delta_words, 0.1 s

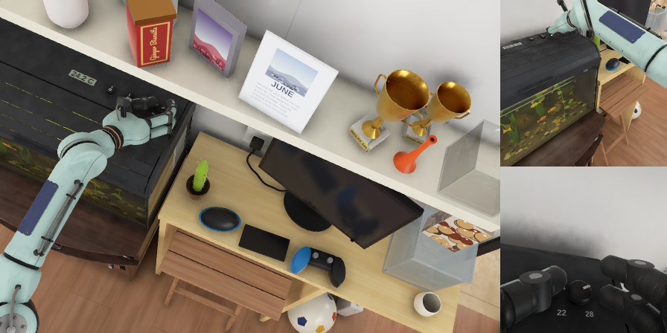R -19 1104 633, 54 41 74, 84 -26 -47, 30, tips 0 -27 176, 15 25 178, -15 26 178. L -525 980 262, 83 39 40, 47 -8 -88, 152, tips 0 92 177, 15 -91 178, -15 -91 178. Camera 2243, 18 90 40, 98 -19 0

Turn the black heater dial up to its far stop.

R down 2 near 1 tipnear 2 ccw 9 tipleft 1 open 1t500500500i500500500m500500500 L right 0
